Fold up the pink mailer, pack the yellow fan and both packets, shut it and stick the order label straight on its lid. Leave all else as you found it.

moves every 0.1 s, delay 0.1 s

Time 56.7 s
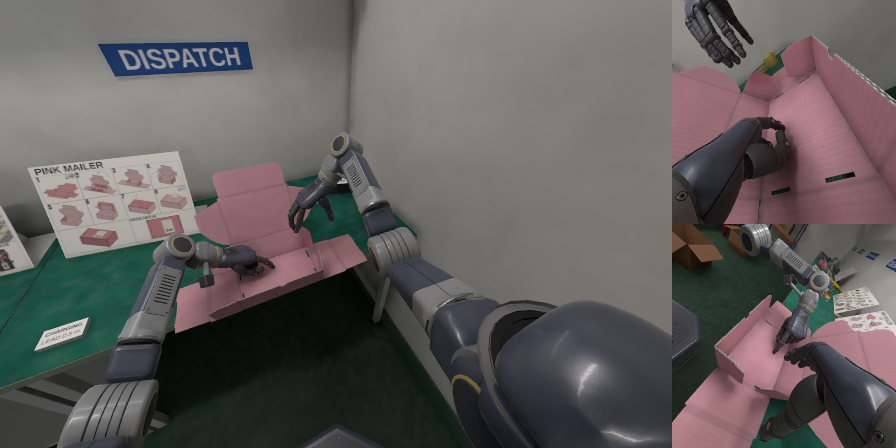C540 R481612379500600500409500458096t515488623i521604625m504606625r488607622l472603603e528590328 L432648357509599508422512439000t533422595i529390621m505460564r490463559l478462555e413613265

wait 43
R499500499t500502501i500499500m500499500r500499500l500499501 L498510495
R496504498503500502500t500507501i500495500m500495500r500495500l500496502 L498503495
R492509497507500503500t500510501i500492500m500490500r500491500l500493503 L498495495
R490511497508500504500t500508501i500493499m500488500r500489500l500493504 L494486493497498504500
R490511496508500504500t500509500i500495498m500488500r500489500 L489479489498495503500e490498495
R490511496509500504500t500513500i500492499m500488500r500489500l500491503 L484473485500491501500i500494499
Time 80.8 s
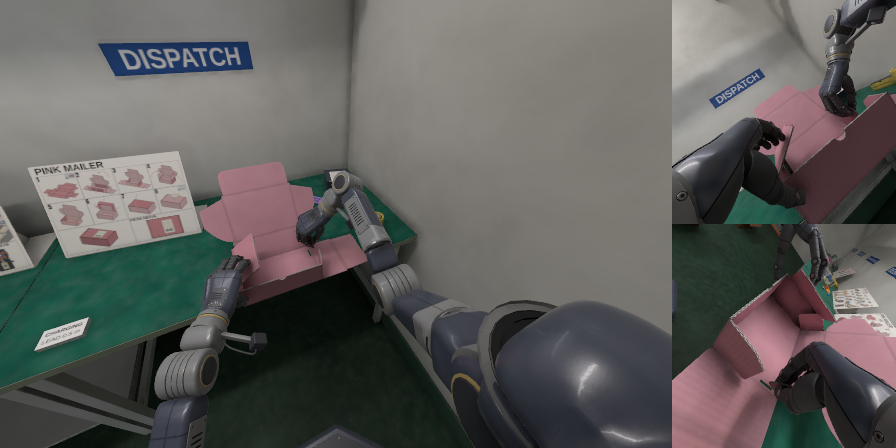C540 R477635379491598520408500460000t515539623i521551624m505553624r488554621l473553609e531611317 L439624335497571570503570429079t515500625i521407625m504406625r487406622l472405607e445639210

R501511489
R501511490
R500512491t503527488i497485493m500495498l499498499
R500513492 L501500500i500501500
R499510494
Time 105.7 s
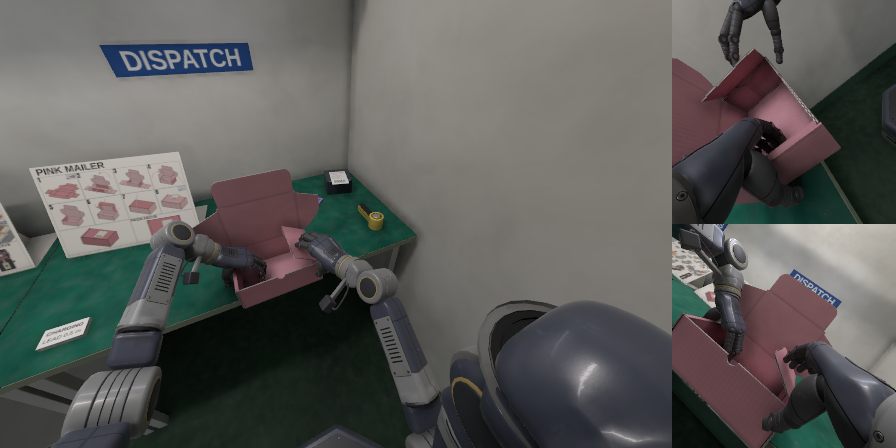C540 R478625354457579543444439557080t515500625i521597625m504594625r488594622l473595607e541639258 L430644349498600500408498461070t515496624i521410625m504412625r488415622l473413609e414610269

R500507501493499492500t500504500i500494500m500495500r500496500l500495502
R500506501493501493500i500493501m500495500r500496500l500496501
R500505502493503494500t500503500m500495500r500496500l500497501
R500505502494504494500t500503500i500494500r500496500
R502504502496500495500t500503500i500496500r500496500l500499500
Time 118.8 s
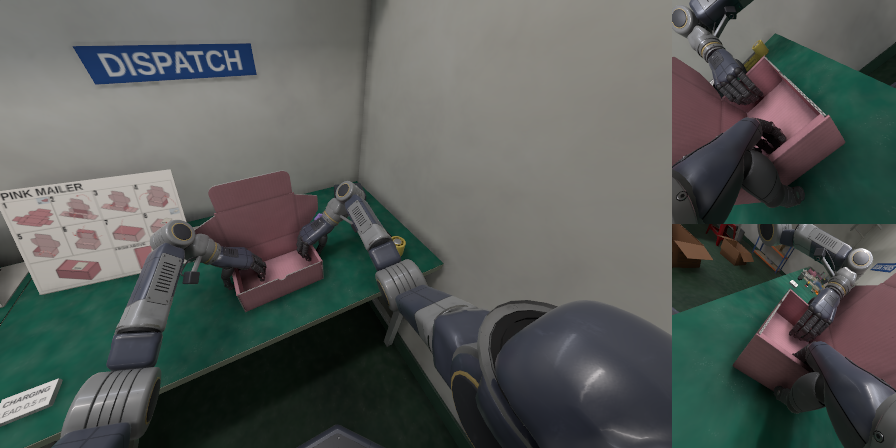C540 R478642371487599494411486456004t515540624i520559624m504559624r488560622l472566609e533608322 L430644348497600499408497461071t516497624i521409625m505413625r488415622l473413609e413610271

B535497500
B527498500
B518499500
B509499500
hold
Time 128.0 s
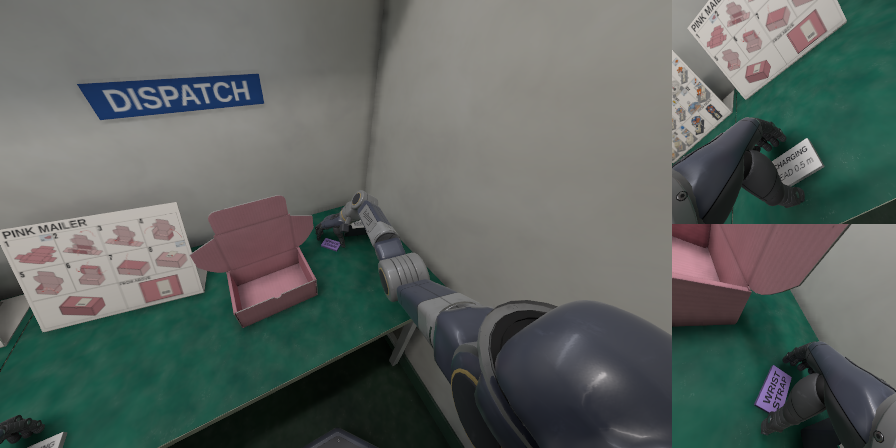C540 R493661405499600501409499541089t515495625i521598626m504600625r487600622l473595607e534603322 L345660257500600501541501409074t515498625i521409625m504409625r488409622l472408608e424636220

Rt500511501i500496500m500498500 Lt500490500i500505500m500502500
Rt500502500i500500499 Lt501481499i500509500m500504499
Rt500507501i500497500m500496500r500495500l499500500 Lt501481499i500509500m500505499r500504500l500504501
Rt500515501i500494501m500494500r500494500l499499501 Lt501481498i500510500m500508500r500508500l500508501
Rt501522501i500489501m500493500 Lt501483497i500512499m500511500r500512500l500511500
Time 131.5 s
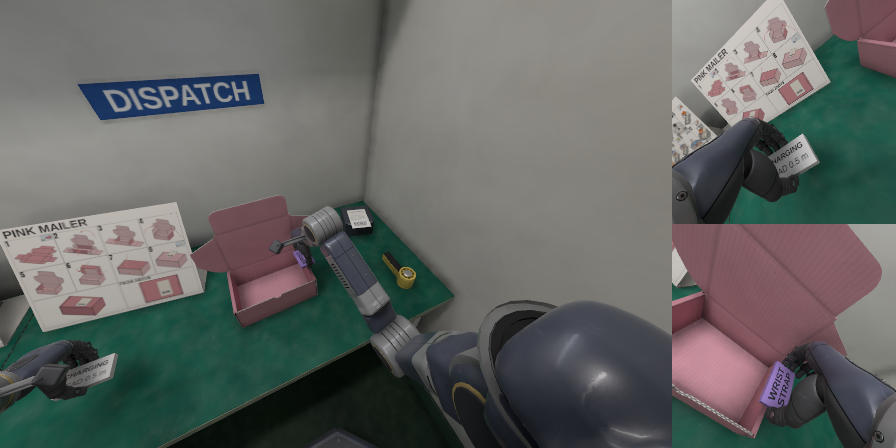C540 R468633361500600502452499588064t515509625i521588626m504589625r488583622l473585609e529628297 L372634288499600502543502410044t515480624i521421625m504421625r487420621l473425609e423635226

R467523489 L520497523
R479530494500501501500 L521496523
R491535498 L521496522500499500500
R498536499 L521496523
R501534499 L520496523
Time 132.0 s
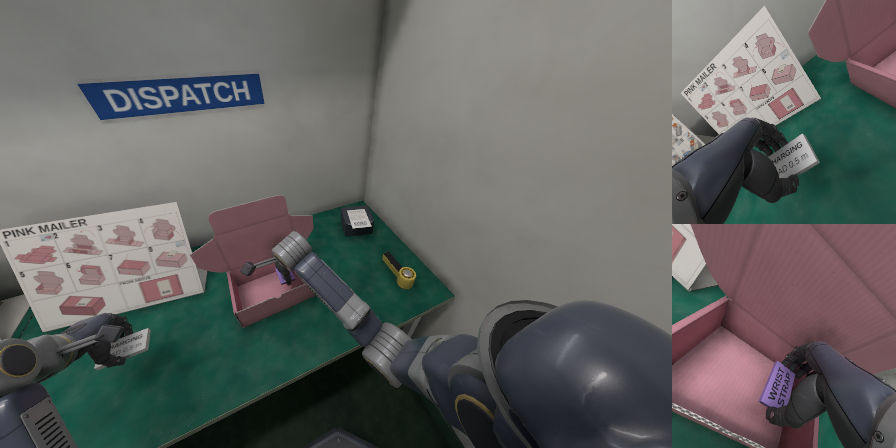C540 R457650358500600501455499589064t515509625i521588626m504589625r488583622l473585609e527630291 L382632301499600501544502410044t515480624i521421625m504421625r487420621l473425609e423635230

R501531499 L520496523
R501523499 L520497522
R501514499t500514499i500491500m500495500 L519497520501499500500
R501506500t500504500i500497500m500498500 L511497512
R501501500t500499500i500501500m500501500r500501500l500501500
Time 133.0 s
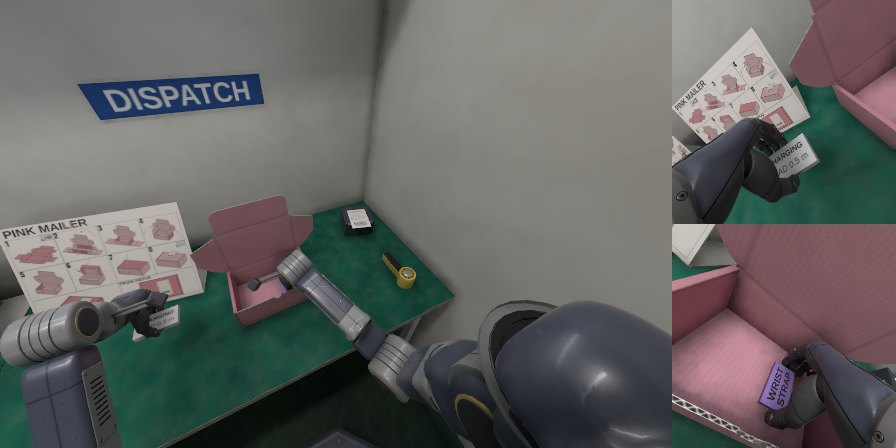C540 R457661358500600501455499589077t515502625i521594626m504594625r488590622l473589609e529632288 L392631312499600502545502411044t516480624i521421625m504421625r487420621l473425609e422633234

Ri500501500l500505499
Rt500499500
R501494499
R501473498l499502499
R501452498
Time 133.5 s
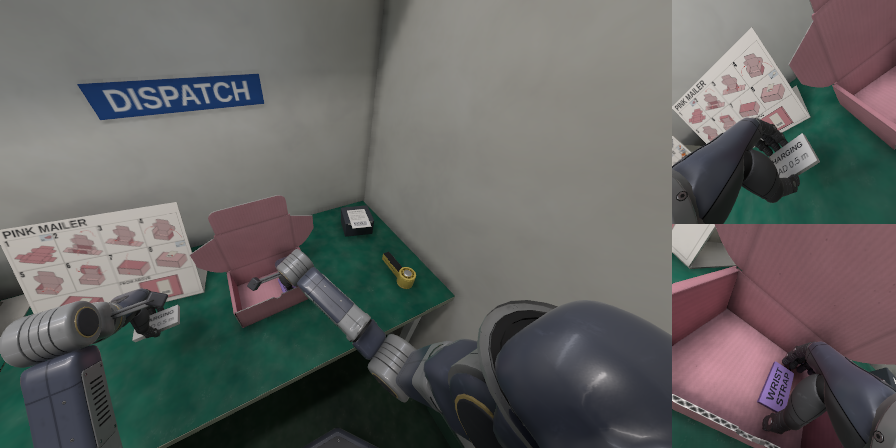C540 R457656357500600501455499589081t515498625i521595626m504595625r488595622l473594607e528632289 L391631311499600502545502411044t516480624i521421625m504421625r487420621l473425609e422633234

R501444497e491487522
R502449497
R502470498
R501490499
hold
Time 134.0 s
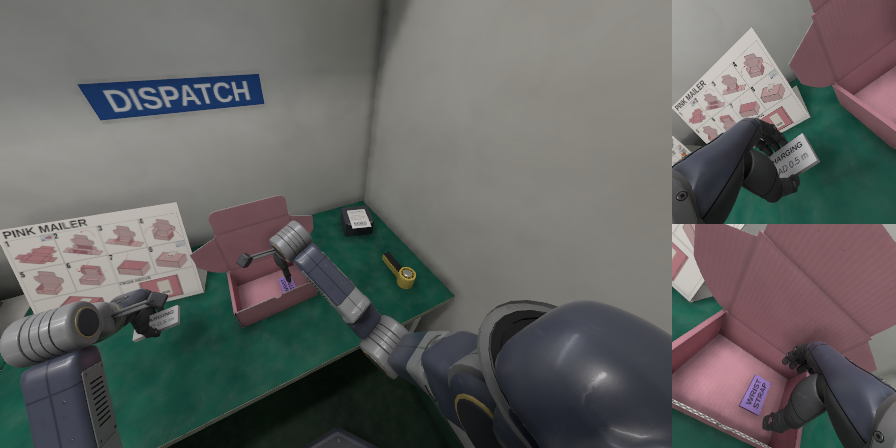C540 R458636357500600502455498589081t515499625i521595626m504595625r488595622l472596606e525627296 L391631312499600502545502411044t516480624i521421625m504421625r487420621l473425609e422634234

hold
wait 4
R523496502 L515500510
R545493505500501500500t500502500i500499500m500498500r500498500l500499501 L530500521
R554492508500507500500t500504500i500498500 L537499526
R554494510500514500500t500501500i500497500m500497500r500497500l500497502 L536499526
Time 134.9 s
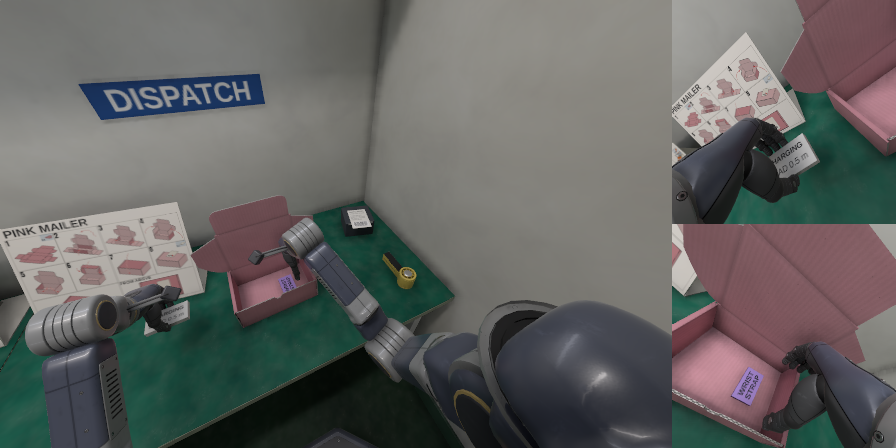C540 R470634358500600502457498590080t515500625i521594626m504594625r488594622l472596607e531630293 L400631317500600502545502411044t516480624i521421625m504421625r487420621l473425609e423633238

R552496512500519500500t500499500i500501500m500499500r500497500 L534500526
R550497513500522500500t500505500i500497500m500498500r500495500l500496502 L534500526
R549496513500524499500t500502500m500496500r500497500 L534499525500500500500e499492520
R549497513500524499500t500503500i500496500m500495500r500496500l500496501 L534500525e499491521
R547498513500524499500t500502500i500496500m500495500 L534500525
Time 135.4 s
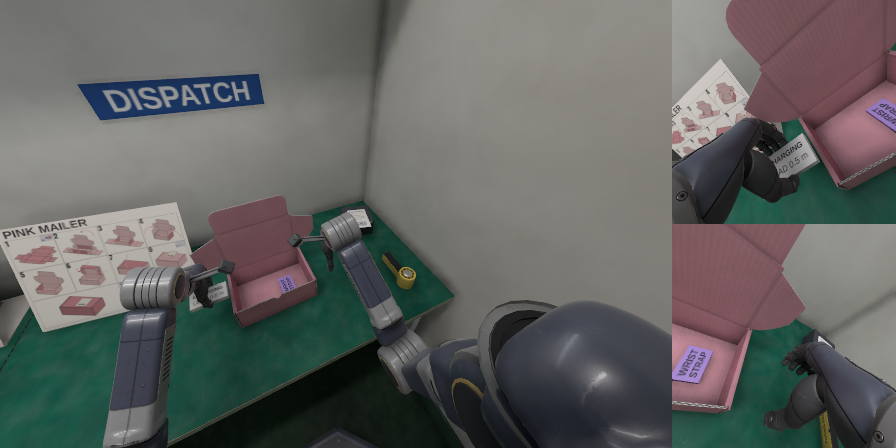C540 R497632365500600502494498600072t515504625i521590626m504590625r488589622l472590609e535632290 L418631332499600502545502411044t516480624i521421625m504421625r487420621l473425609e423629248

R544499512500524500500i500496500m500496500r500497500l500499500 L534501525
R539500511500523500500t500503500i500496500 L531507524
R534502509500523499500i500497500m500498500r500498500l499502499 L529514523
R531502509500524499500t500502500 L522519519
R530502508500524500500t500503500i500498500m500498500r500498500l499502499 L514524513
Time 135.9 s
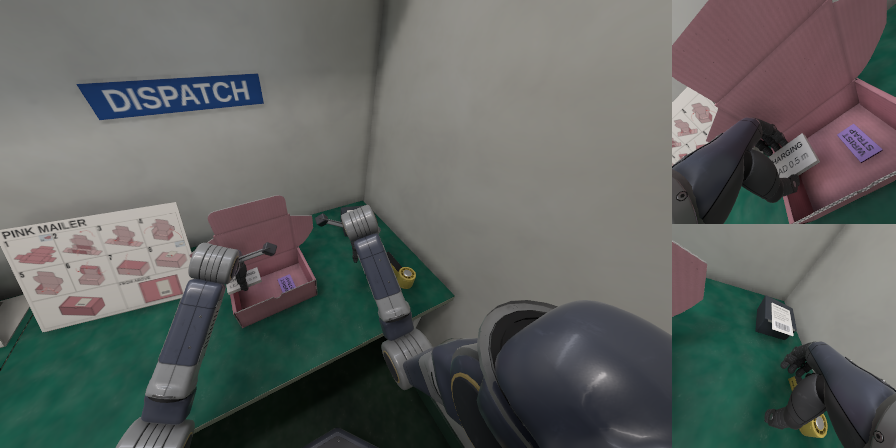C540 R519633371501600501538499592064t515506625i521585626m504585625r488586622l473584611e536631292 L435636345499600501545502411044t516480624i521421625m504421625r487420621l473425609e427625257

R531502508500523500500l499507498 L506527506
R531502508500523499500t500503500i500498500m500498500r500498500 L502529500
R531502509500524499500t500500499i500499500m500499500 L500529498
R530503508500524500500t500506500i500496500m500498500r500498500l500503499e503492514 L499528498
R528504508500523500500t500500499i500499500m500499500l500495500 L499524499
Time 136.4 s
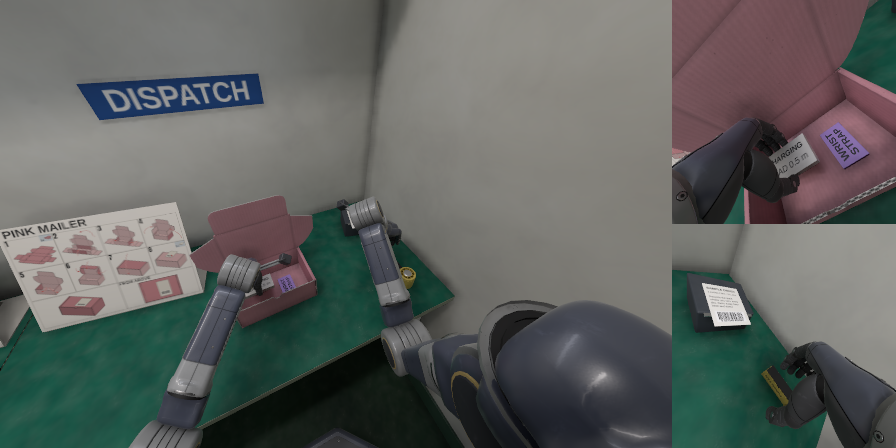C540 R536634377501600500575499566059t515509624i521583626m504583625r488583622l473589609e536628298 L438651348499600502545502411044t516480624i521421625m504421625r487420621l473425609e430629252

R526507507500522499500t500507500i500496500m500497500l500495500 L500519499
R520519505500516499500t500501500i500501500m500499500l500493500 L500514499
R514528503501509500500l499501498 L500511499t500485497i500509499m500505498r501501500
R507520501501504500500t500498500i500501500l499502498 Lt500495500i500503500m500502500r500501500
R502506499 L500501498t500501500i500499500m500499500r500499500l500499500
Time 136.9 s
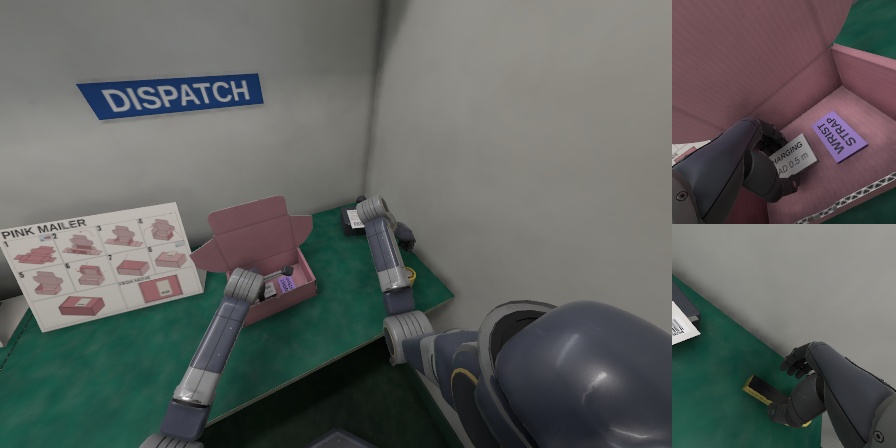C540 R547644380501600500591499541053t515513624i521581626m504581625r488582622l473582610e537627299 L438660348499600502545502411045t516481624i521421625m504421625r488420621l473425609e430630249

Lt500502500i500498500m500498500r500497500l500497500
Lt500502500i500496500m500496500r500496500l500496500
Lt500503500i500496500m500496500r500495500l500495500
Lt500510500i500493500m500493500r500494500l500489500
R500499499 L500499499t499509500i500496500m500497500r500497500
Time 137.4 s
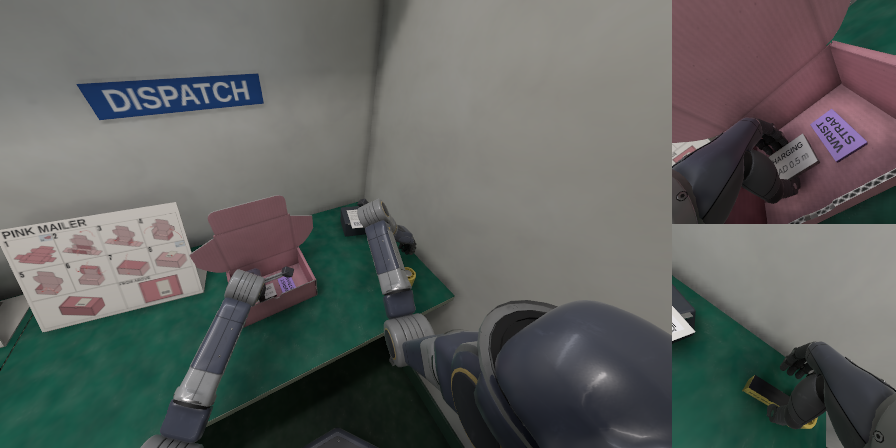C540 R548644380501600500591499541054t515512624i521581626m504581625r488582622l472584609e537627299 L438660348499600502545502411053t516485624i521417626m503416625r488415621l473420609e430630249

Li500498500
Ll500498500
L500495499
L500475498
L500454498
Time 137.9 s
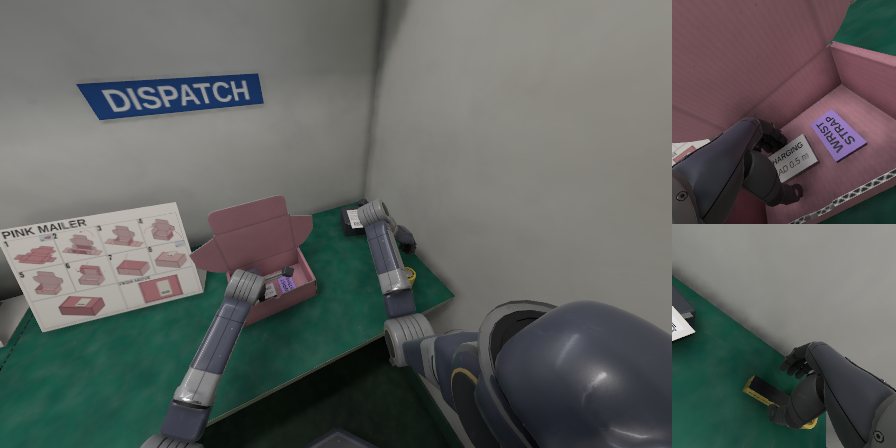C540 R548644380501600500591499541054t515512624i521581626m504581625r488582622l472584609e537627299 L438659348499600502545502411064t515493624i521413626m503414625r488413621l472411609e430630250

L499447497
L495451493e491487517
L481465483500505500500
L466481472501510500500
L457490466502512500500
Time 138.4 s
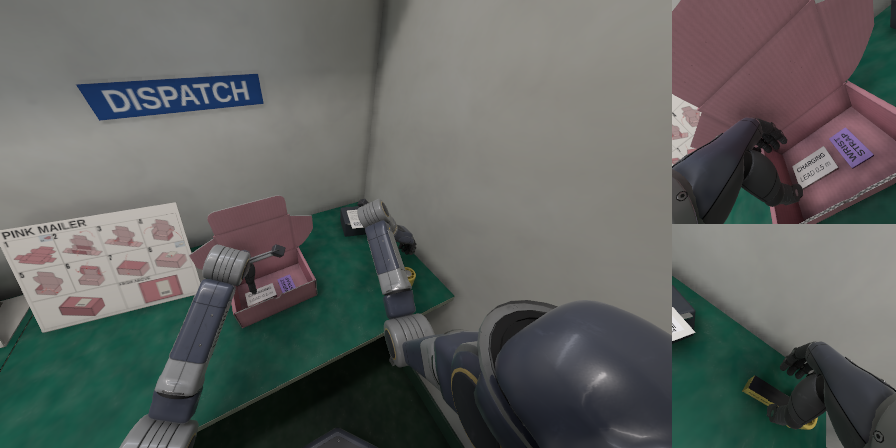C540 R547645380501600500591499541054t515512624i521581626m504581625r488582622l472584609e537627298 L432636343499600503540503408064t515493624i521413626m503414625r488413621l472411609e425628251

L455492465503512500500
L455493465503512500500
L456494465502512501500
L456493465502512501500
L459493468502511500500
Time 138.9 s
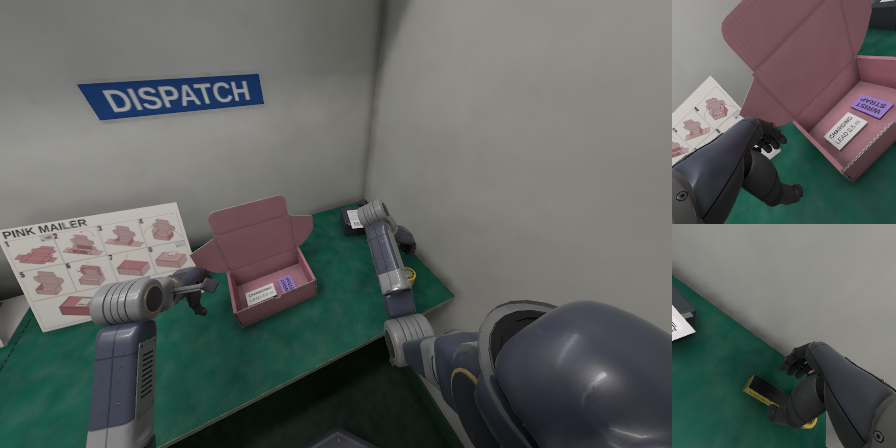C540 R548645380501600500591499541054t515512624i521581626m504581625r488582622l472584609e537627299 L408632325500600508518508402064t515493624i521413626m503414625r488413621l472411609e422633236

L474496480501507500500
L491499493
hold
hold
R501517497t500503500i500497500m500497500r500496500l500497500 L501499499
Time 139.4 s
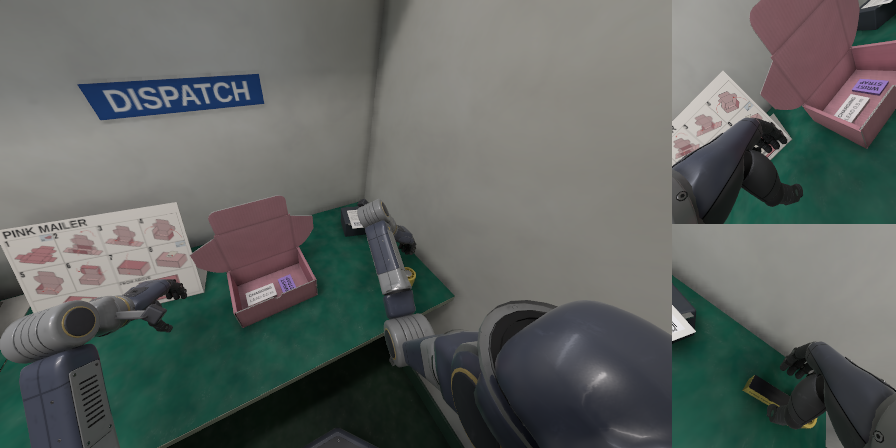C540 R548645380501600500591499541054t515512624i521581626m504581625r488582622l472584609e537627299 L399630318500600510510509401064t515493624i521413626m503414625r488413621l472411609e421633234

R502534495t500507500m500498500r500493500l500494500
R502536495t500503500i500497500m500497500r500497500l500497500
R501527498t500505500i500497500r500497500l500497500
R500514499t501516497i500490498m500495499
R500504499t500503500i500497500m500499500
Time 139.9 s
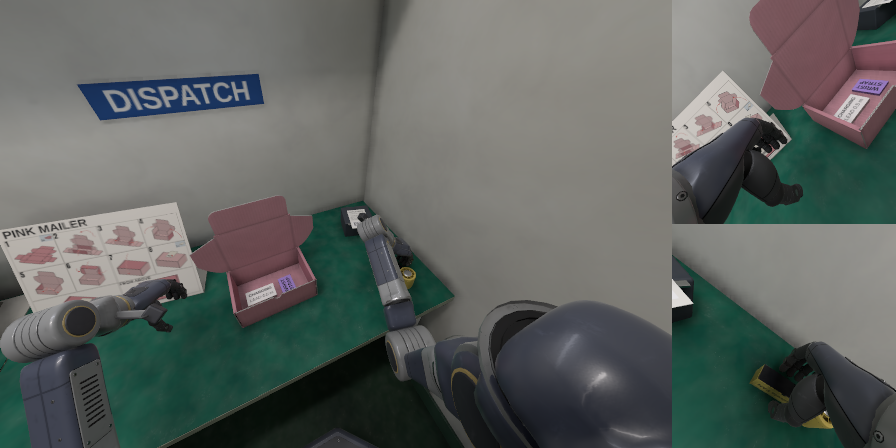C540 R548659379501600500591499541045t515518624i521577626m504578625r488577622l472579609e538631293 L399630318500600509510509401064t515493624i521413626m503414625r488413621l472411609e420633234

Rt501511498i500493499m500495499
R500499499t499498502i500498501m500497501r500496500l500496500
Rt500508501i500489501m500489501r500488500l500488500
Rt499507501i500490501m500489501r500488500l500488500
Rt500510500i500488500m500487500r500487500l500488500
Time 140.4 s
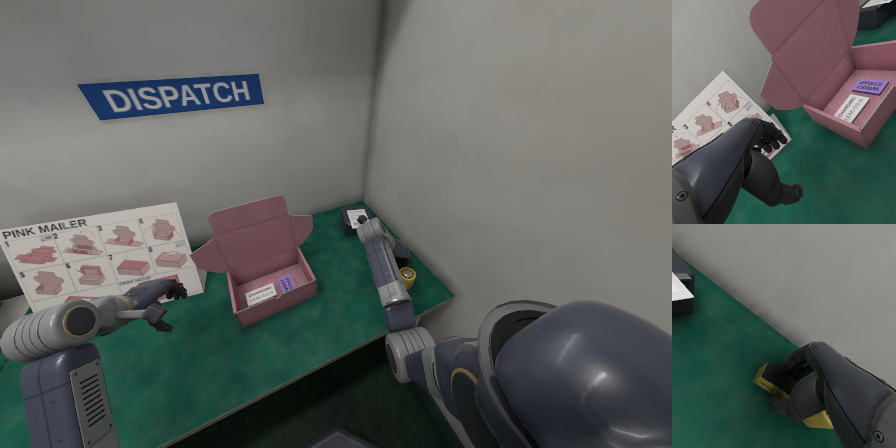C540 R548660379501600500591499541025t515528625i521567626m504569626r488569622l472571609e538631293 L399630318500600509510509401064t515493624i521413626m503414625r488413621l472411609e421633234

Rt500504498i500494498m500499499r500495499
Rt502518494i499490496m500499498l500497500
Rt503530488i499486494m500497497r500496498
Rt503533486i499484494m500494497r500497499l501499500
R500498499t503532487i500481493m500492497
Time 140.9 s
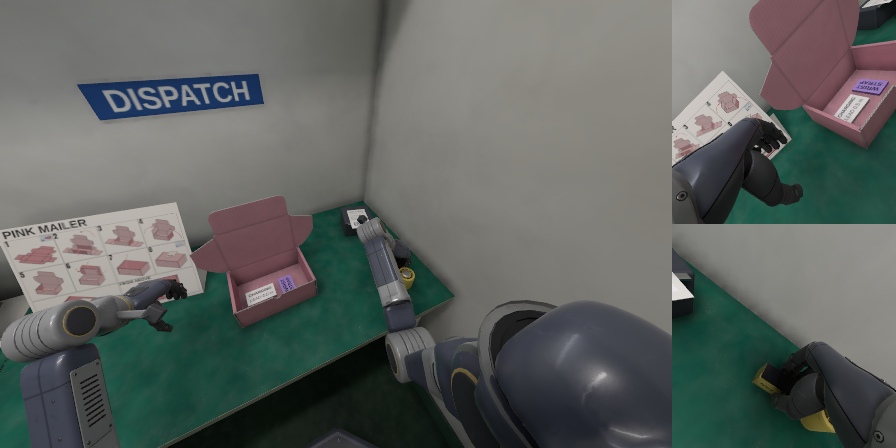C540 R548660379501600500591499541020t516530624i521565626m504565625r487564622l472563609e538631293 L399630318500600509510509401064t515493624i521413626m503414625r488413621l472411609e421633234

R500495499
R500490499i499480493l500498499
R500480500
R500472500
R500464499
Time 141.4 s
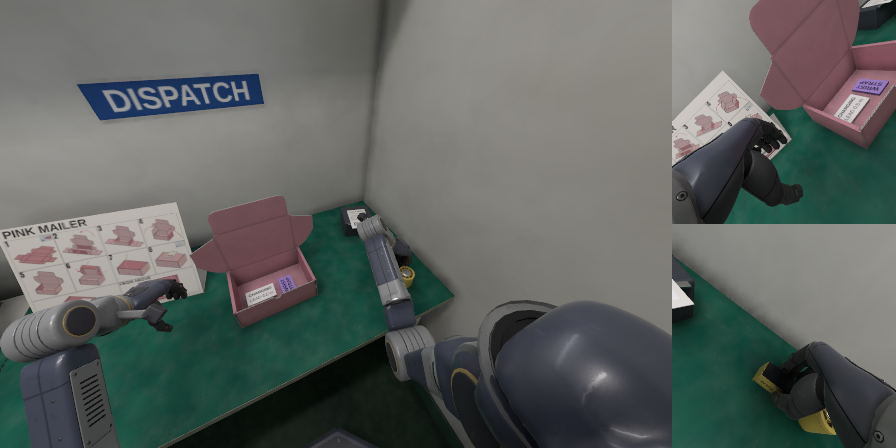C540 R548654379501600500591499541019t516530624i520565626m504564625r487563622l472562609e537630295 L399630318500600509510509401064t515493624i521413626m503414625r488413621l472411609e420633234

R501463498
R500475499
R500491499t501531487r501496499l501500500
hold
hold
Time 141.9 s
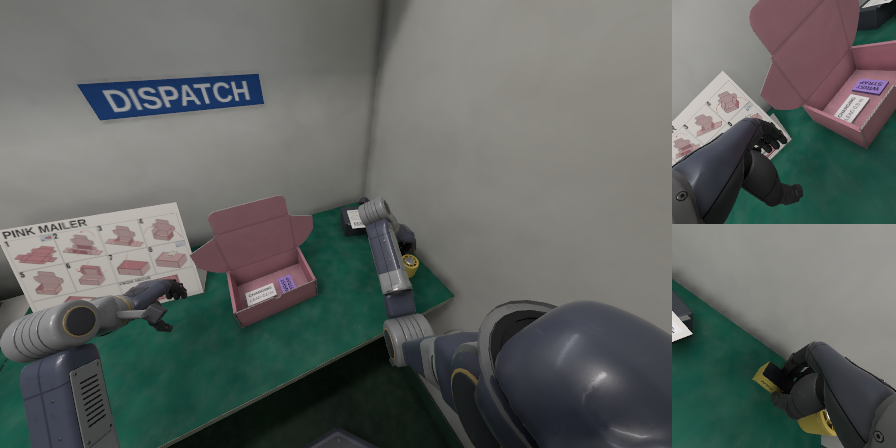C540 R548642379501600500591499541019t516530624i520565626m504564625r488563622l472562609e537627299 L399630318500600509510509401064t515493624i521413626m503414625r488413621l472411609e421633234

R487485494500492500500
R473473489500484500500
R465476486499481500500
R463485487499481500500
R462492488500481500500t500531487l499500500
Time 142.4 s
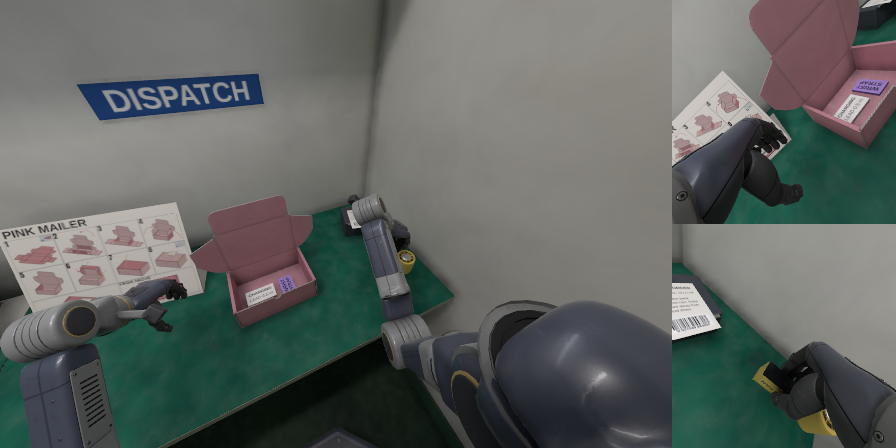C540 R536634375501600500580499561019t516530624i520565626m504564625r488563622l473562609e535628297 L399630318500600509510509401064t515493624i521413626m503414625r488413621l472411609e421633234

R462496488500481500500e498504493
R461498488500481500500e499503494
R461498488500481500500
R461498488499481500500
R461498488499481500500
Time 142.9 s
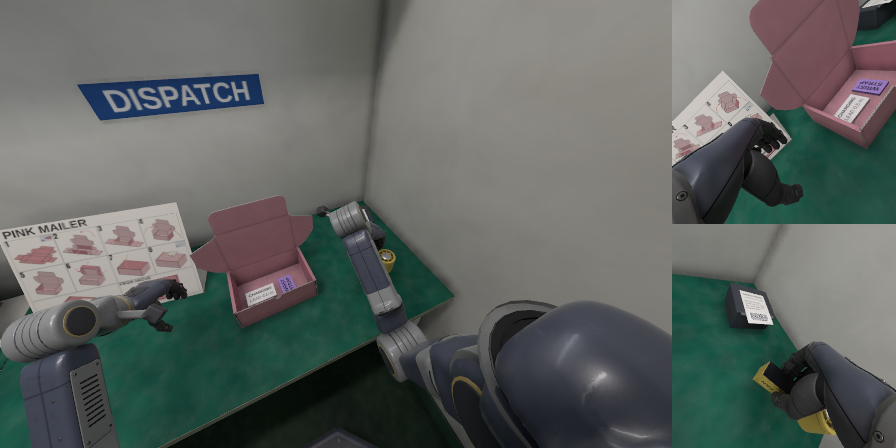C540 R515632369501600501553498585019t516530624i520565626m504564625r488563622l472563609e533630294 L399630318500600509510509401064t515493624i521413626m503414625r488413621l472411609e421633234

R461498489500481500500
R461497489500481501500
R461497488500481501500
R462497488500481500500
R462498488500481500500t499531487m500493498
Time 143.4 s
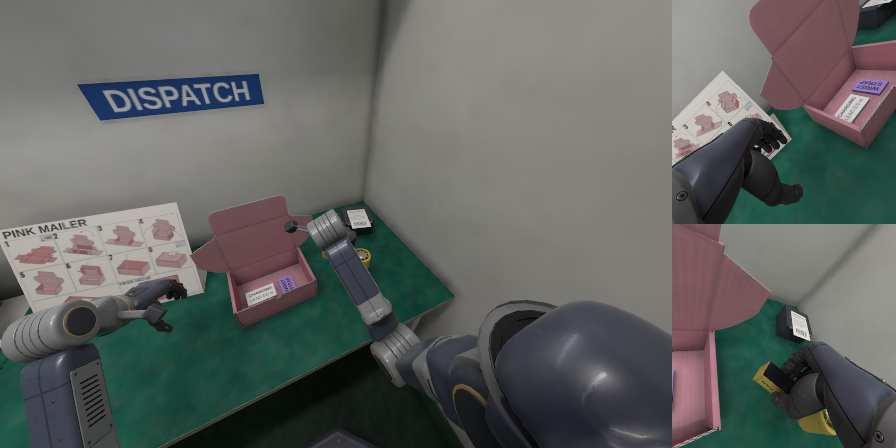C540 R493631363501600501519499598019t516530624i520565626m504564625r488563622l472563609e530630293 L399630318500600509510509401064t515493624i521413626m503414625r488413621l472411609e421633234

R461498489500481500500
R461498489500481500500
R461497488500481500500
R462497488500481501500
R462498488500481501500
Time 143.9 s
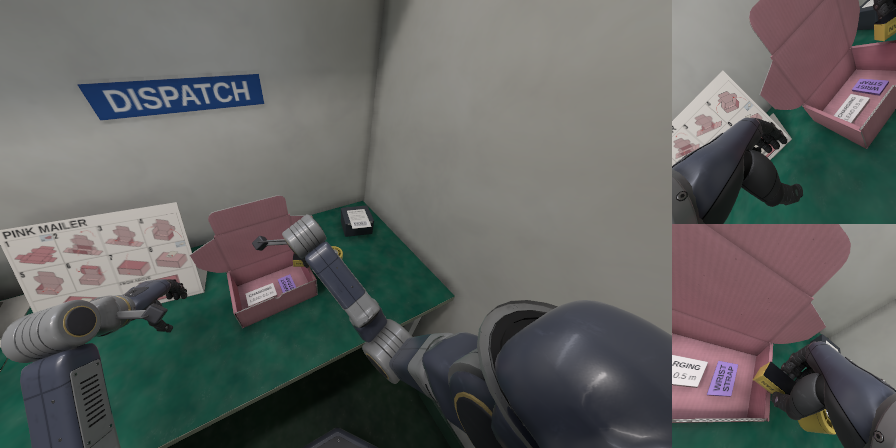C540 R472631357501600501483499599019t515530624i520565626m504565625r488564622l472563609e525628295 L399630318500600509510509401064t515493624i521413626m503414625r488413621l472411609e421633234

R462498488500481500500
R462498489500482500500
R462502489500483501500e491493508
R463507489500486501500e492495506
R468519491500492500500
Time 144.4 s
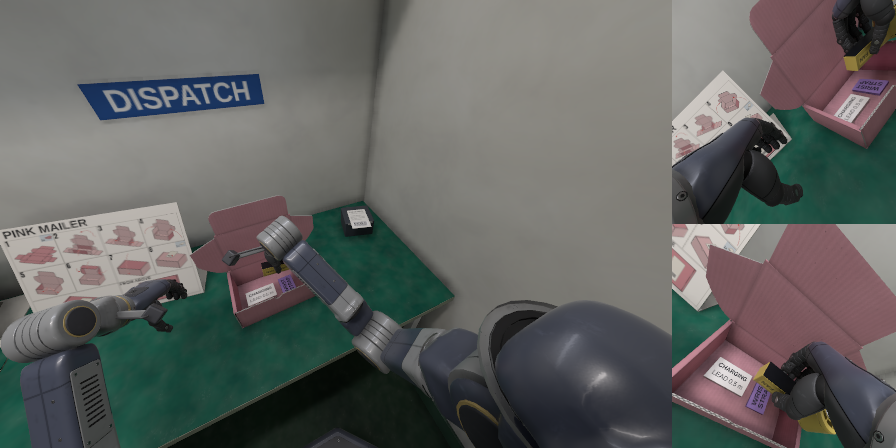C540 R450631352500600501451499587019t515530624i520565626m503565625r488564622l472563609e520624299 L399630318500600509510509401064t515493624i521413626m503414625r488413621l472411609e421633234

R473530492500497500500
R484536495
R495536498
R502530500
R503523500
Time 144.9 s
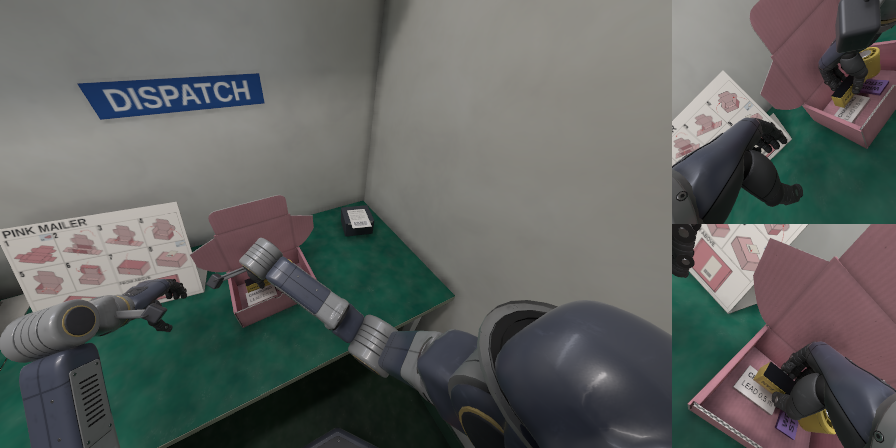C540 R440648349500600501447500585019t515530624i520565626m503565625r488564622l472563609e520627294 L399630318500600509510509401064t515493624i521413626m503414625r488413621l472411609e421633235

R502516499
R501512499t499523492i500485496m501495498r500496499l501499500
R501506500t499508498i500495499m500498499r500499500l500499500
R501502499501500500500t500499500i500501500m500501500r500501500l500501500
Rt500498500i500502500m500502500r500502500l500503500
